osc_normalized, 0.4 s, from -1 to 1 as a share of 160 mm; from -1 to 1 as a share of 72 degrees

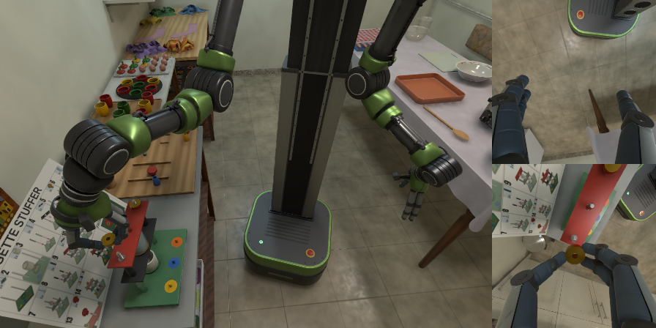R 690 -365 301, -2 -1 -100, -75 66 1, 19, tips 0 -18 145, 12 19 146, -12 16 146. L 171 392 23, 0 -1 -100, -100 0 0, 126, tips 0 75 145, 12 -74 147, -12 -74 147. Base. Camera 895 2 809, -68 -19 -70, -26 97 -2

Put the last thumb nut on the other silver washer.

[-0.001, -0.017, -0.003, 0.001, -0.001, 0.000, 0.93, 0.000, 0.000, 0.000, 0.000, 0.000, 0.000, 0.000, 0.000, 0.000, -0.001, -0.011, 0.006, 0.001, -0.002, 0.000, -1.00, 0.000, 0.000, 0.000, 0.000, 0.000, 0.000, 0.000, 0.000, 0.000, -0.006, -0.006, 0.000]
